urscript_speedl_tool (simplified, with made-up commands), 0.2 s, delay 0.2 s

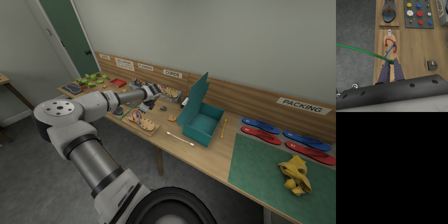R -166 495 561, -42 84 34, 35 -19 92, 12. Base. Camera 662, 0 67 74, 100 0 0

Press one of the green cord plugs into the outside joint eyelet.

speedl(in_tool([-0.116, 0.037, 0.130, 0.22, 0.04, -0.04]), a=5)
rq_move(255)
set_base([0.000, 0.000, 0.00])
